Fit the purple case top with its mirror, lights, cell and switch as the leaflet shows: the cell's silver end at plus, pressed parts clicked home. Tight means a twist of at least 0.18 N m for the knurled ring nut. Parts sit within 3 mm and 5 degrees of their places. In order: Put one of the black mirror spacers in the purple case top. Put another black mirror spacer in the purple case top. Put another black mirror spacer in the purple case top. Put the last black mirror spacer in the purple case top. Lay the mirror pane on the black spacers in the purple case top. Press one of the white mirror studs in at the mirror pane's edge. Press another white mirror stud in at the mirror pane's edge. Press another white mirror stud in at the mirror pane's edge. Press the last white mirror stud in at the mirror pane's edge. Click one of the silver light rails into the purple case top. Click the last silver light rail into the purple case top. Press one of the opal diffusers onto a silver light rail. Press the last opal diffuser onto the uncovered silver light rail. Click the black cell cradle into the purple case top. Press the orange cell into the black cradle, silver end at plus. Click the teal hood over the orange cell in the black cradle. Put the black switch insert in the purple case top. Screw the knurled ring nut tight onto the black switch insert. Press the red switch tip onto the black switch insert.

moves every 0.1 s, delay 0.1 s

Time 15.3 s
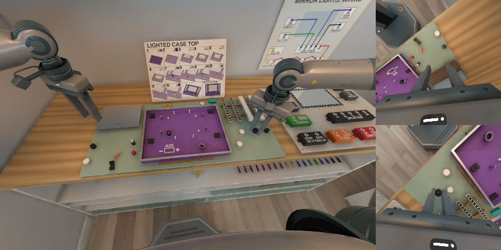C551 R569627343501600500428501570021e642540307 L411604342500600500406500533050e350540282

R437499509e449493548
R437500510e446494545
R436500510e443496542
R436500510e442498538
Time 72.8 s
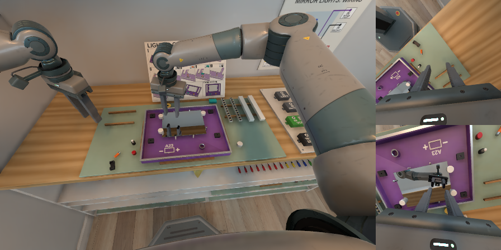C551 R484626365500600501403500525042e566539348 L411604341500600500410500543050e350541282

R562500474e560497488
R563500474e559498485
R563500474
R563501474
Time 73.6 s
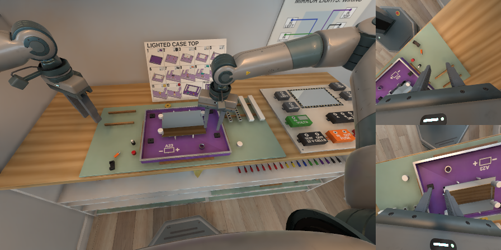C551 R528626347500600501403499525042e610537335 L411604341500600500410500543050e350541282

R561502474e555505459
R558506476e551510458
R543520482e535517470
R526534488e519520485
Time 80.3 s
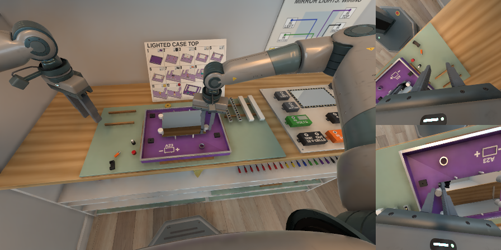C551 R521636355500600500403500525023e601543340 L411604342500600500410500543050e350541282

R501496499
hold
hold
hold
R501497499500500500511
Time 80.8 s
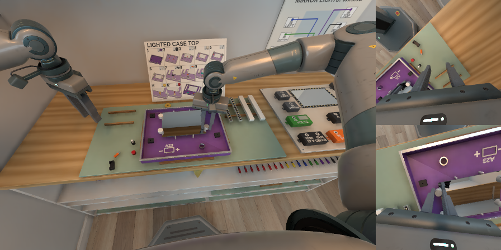C551 R521635354500600500403500525023e601541340 L411604341500600500410500543050e350541282

hold
hold
hold
R501498499
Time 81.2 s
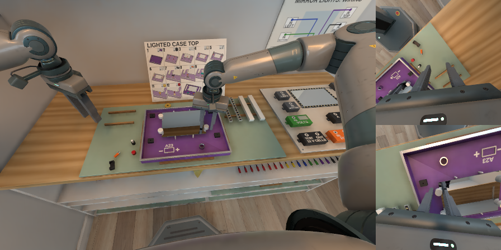C551 R521635355500600500403500525034e601541340 L411604341500600500410500543050e350541282

R501488499
R503478501500499500500
R512475512500496500500
R523479524500492500500
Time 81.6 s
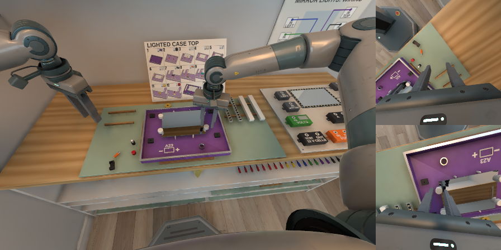C551 R522630355500600500403500524034e602539339 L411604341500600500410500543050e350541282

R533487535500489500500
R537495540500487500500
R540499542500487500500
R540501542501487500500e514505493
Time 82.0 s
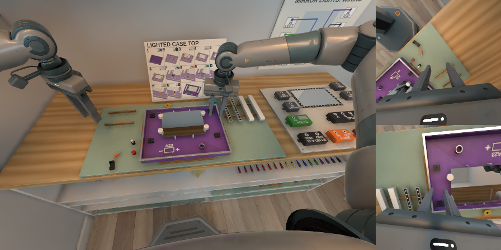C551 R533626368500600499401500510034e609538336 L411604341500600500410500543050e350541282

R540502542501487500500e510505495
R538505540501487500500e508506496
R529517530501490500500
R518529519501494500500
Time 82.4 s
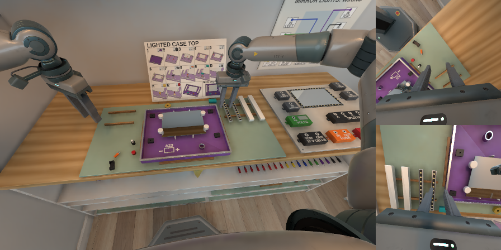C551 R547628383500600499400500494034e614540333 L411604341500600500410500543050e350541282

R508531508501497499500
R503525502
R500514500
hold
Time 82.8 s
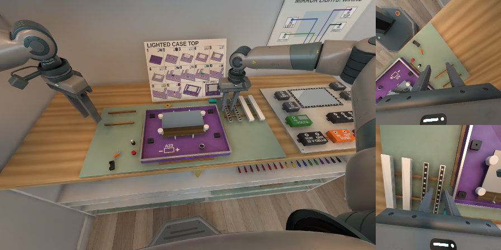C551 R550638386500600500401500490034e614546334 L411604341500600500410500543050e350541282

hold
hold
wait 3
R499499498500500500466
hold
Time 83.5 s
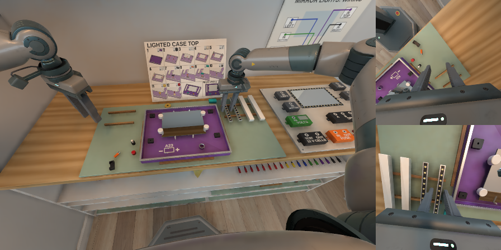C551 R550639386500600500401500490034e613546334 L411604341500600500410500543050e350541282

hold
hold
R500497499
R500485499
R498473499
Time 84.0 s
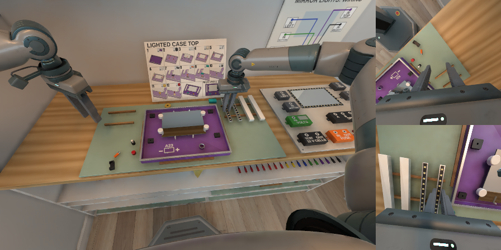C551 R550639386500600500401500490015e613546334 L411604341500600500410500543050e350541282

R488465495
R474466491
R458477486e474487513
R445489483e465490517
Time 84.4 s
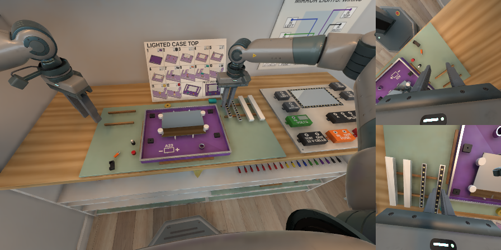C551 R547630385500600500400500490015e612542334 L411604341500600500410500543050e350541282

R439498480e459495519
R437500480e456499519
R437499480e453499518
R438499479e453500516
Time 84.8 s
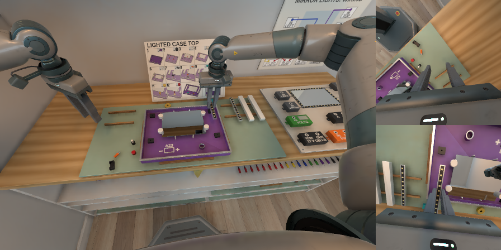C551 R528626380501600500400501490015e599538340 L411604341500600500410500543050e350541282

R438500479e449501515
R438500479e448502513
R438500480e445502511
R438500480e446502508
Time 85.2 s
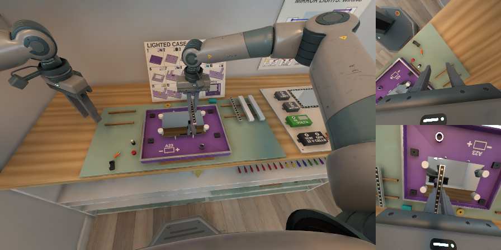C551 R502626372501600500400501490015e581538346 L411604341500600500410500543050e350541282

R438500480
R438499479
R438499479
R440500481
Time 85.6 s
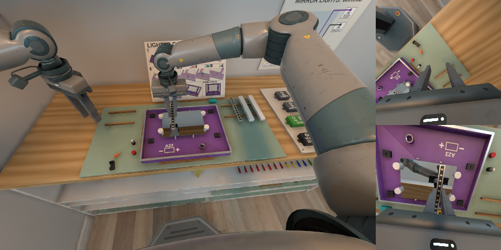C551 R480627365501600500400501490015e561538348 L411604341500600500410500543050e350541282

R449506484
R462513487
R478519492
R490520496
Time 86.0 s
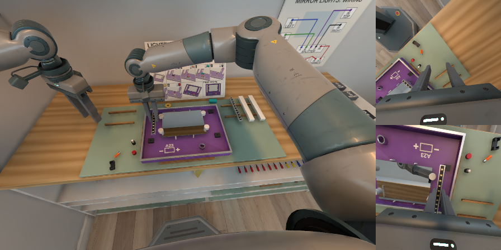C551 R461629359501600500401501490015e543541348 L411604341500600500410500543050e351541282

R497514498
hold
hold
R501499499
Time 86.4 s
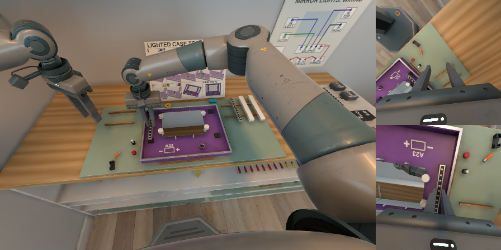C551 R457635358500600500400500490015e539545347 L411604341500600500410500543050e351541282

hold
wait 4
R501502499
R501505499
R501508499
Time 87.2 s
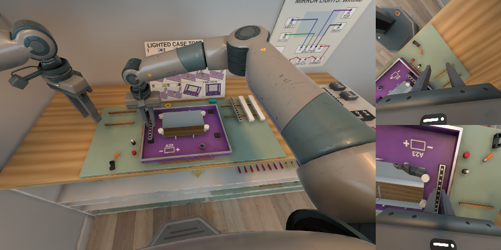C551 R457635358500600500400500490015e539546347 L411604341500600500410500543050e351541282

R501508499
R501505499
R501502499
hold
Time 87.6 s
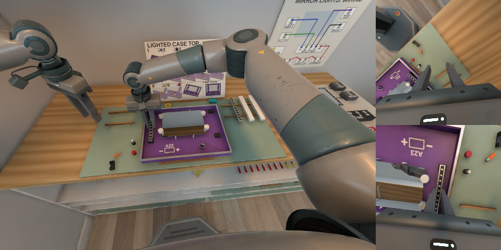C551 R457638358500600500401500490015e539547347 L411604341500600500410500543050e351541282

hold
R501503499e497500499
R501505499
R501508499
R501510499
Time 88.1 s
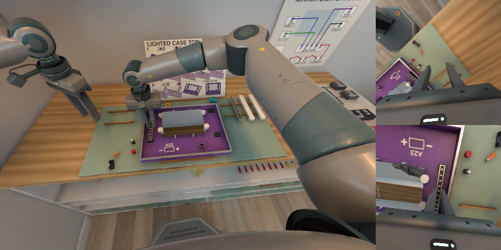C551 R457636358500600500400500490015e539545348 L411602342500600500410500543050e351540282

hold
R501508500
R501503500
R501497500
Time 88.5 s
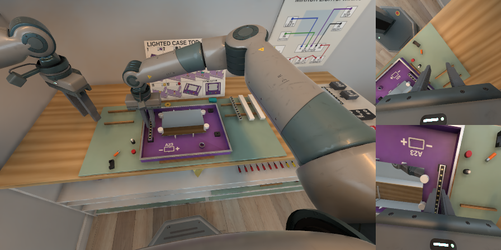C551 R457636359500600500400500490015e538545348 L411602342500600500410500543050e351540283

R501496500
hold
hold
R501496499
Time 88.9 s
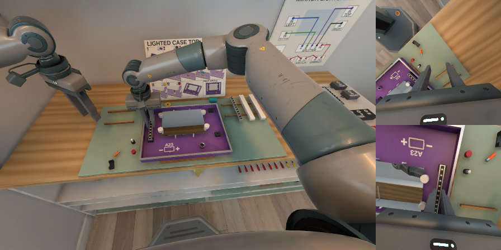C551 R457636358500600500400500490015e539545347 L411602341500600500410500543050e351540282

hold
R501496499500500500511
hold
hold
hold
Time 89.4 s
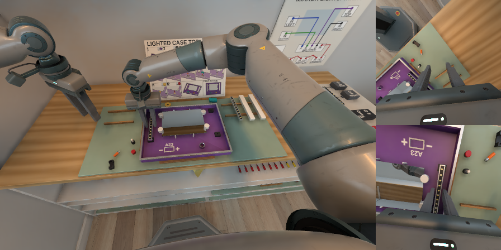C551 R457636358500600500400500490026e539544347 L411602341500600500410500543050e351540282

R501498499
R501487499
R504474500500500500506
R517468503
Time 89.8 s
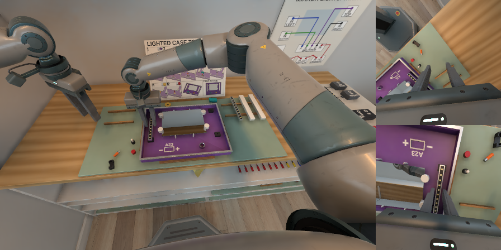C551 R457633358500600500400500490026e539544347 L411602341500600500410500543050e351540282

R534472508
R550482513
R559492516
R563498517e557498501
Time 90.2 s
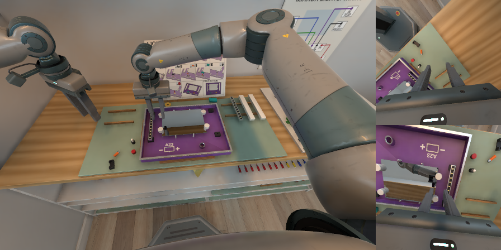C551 R470624362500600500400500490032e549537348 L411602341500600500410500543050e351540282

R564500516e557498498
R564499516500500500500e555500496
R565500516e556501493
R565500517e553501491
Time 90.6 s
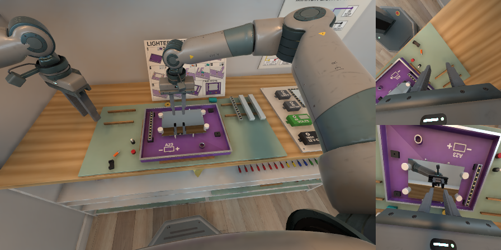C551 R489624367500600500400500490032e571536347 L411602341500600500410500543050e351540282

R565500517
R565499517
R565500517
R565500517
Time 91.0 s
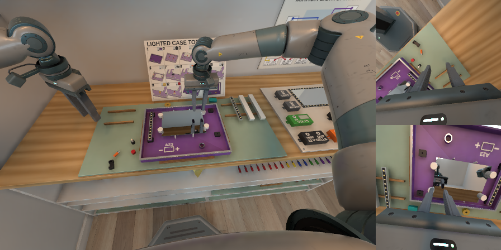C551 R516625374500600500400500490032e591537343 L411603341500600500410500543050e350540282

R564500517e543504482
R564500517e538501482
R564500517
R564500517
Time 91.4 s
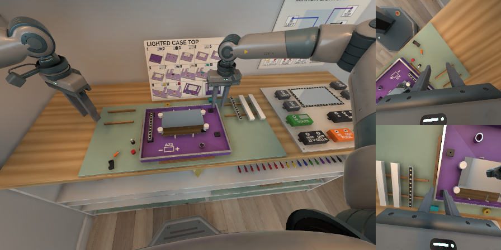C551 R539625381500600500400500490032e607538336 L411602341500600500410500543050e350540282

R562502516
R550514513
R536526509
R519531505
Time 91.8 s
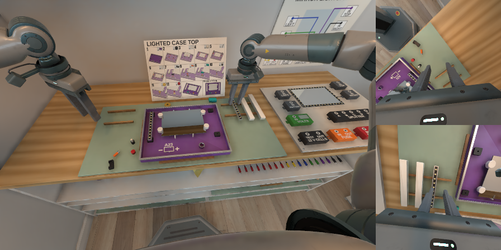C551 R559628387499600500400499490032e619540329 L411602341500600500410500543050e350540282

R508527502
R501516499
R500507499
hold
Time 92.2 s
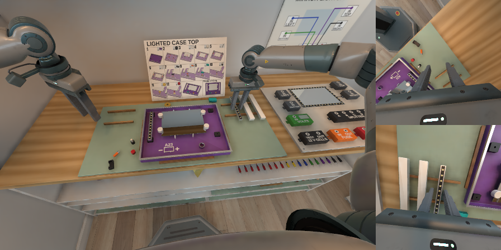C551 R563637387500600500400500490032e621546329 L411602341500600500410500543050e350540282

R500499499
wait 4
R499498499
hold
hold
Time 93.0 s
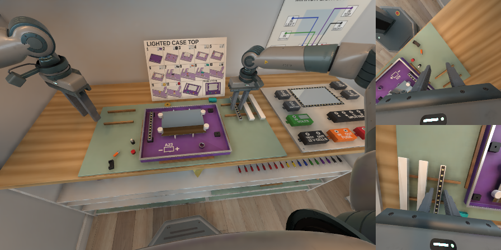C551 R562637387500600500400500490032e621546329 L411602341500600500410500543050e350540282

hold
R499499499
R498499499500499500468
R498499499
hold
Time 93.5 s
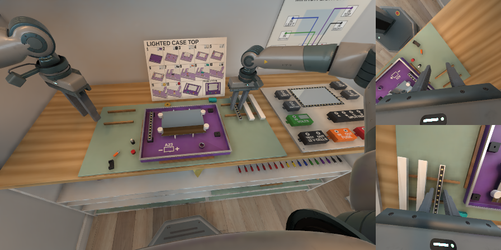C551 R562637387500600500401500490017e620546329 L411602341500600500410500543050e350540282

hold
R500497499
R500486499e499492500
R498473498e499484499
R490466491
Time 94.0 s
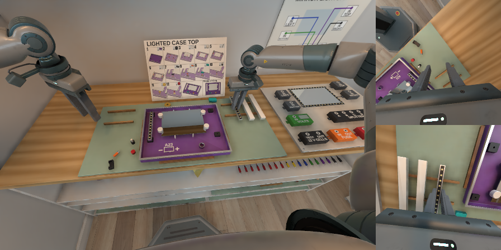C551 R562636387500600500401500489015e620545329 L411602341500600500410500543050e350540282

R478467482
R464478473
R454490466
R449498462
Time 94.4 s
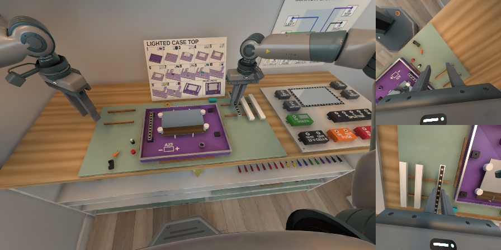C551 R555625383500600500401500489015e619539329 L411602341500600500410500543050e350540282

R449501461e475496515
R457507466
R467513474
R480519483500501501500
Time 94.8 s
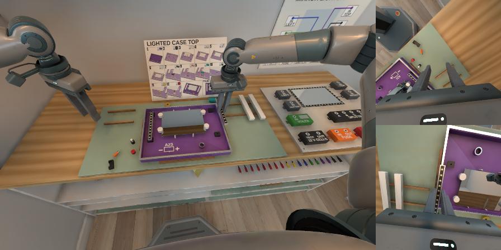C551 R537625370501600501401501489015e612537334 L411602341500600500410500543050e350540282

R490520491
R497515496
hold
hold
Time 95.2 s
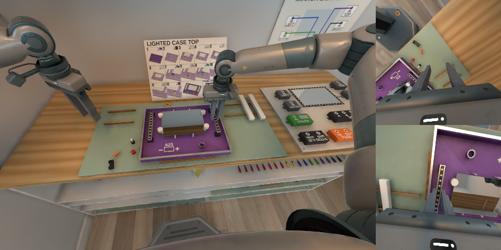C551 R532631365500600500400500490015e608540336 L411602341500600500410500543050e350540282

hold
hold
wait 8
R500503500
R500506500
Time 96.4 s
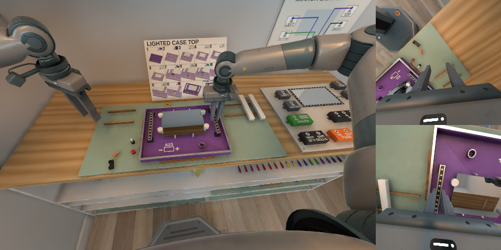C551 R532632365500600500400500490015e608541336 L411602341500600500410500543050e350540282

R500509500e494503504
R500508499
R500505499
hold
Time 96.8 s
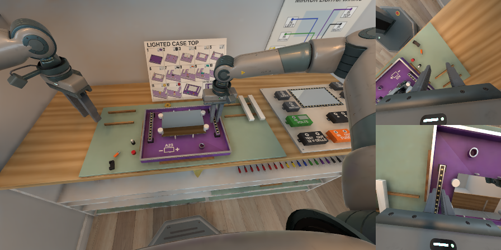C551 R531637366500600500400500490015e608543337 L411604341500600500410500543050e350541282

hold
R501503499
R501505499
R501508499
R501510499
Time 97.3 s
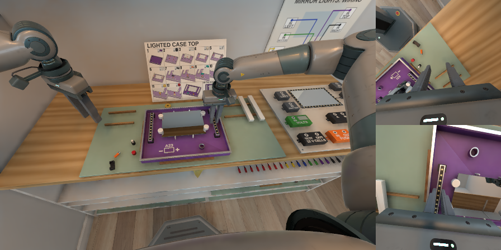C551 R531638366500600501400500490015e608544337 L411604342500600500410500543050e350541282

hold
R501508499
R501503499
R501497499
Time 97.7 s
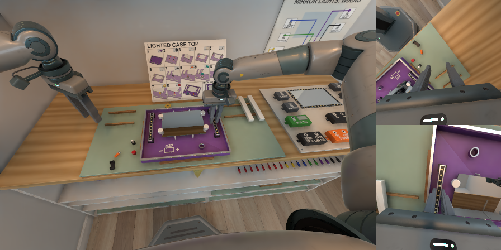C551 R531638366500600501400500490015e608544338 L411604342500600500410500543050e350541283

R501496499
hold
hold
hold
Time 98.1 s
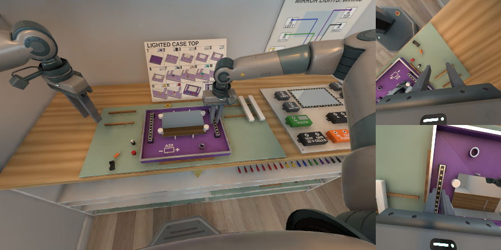C551 R532638365500600501400500490015e608544337 L411604341500600500410500543050e350541282

hold
R500497499500500500511
hold
hold
